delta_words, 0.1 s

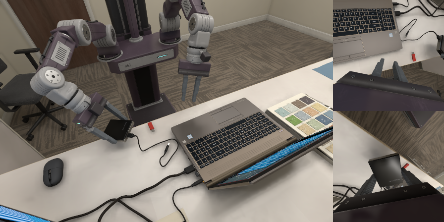R -215 475 392, 53 85 -1, 28 -17 94, 84. L 54 451 516, -17 93 -33, -99 -17 3, 31. Camera 555, -6 71 70, 100 8 0

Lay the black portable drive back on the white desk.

R left 18 down 15 near 13 tipnear 2 cw 1 tipleft 7 close 10 L right 6 down 7 away 3 tipnear 4 ccw 2 tipright 9
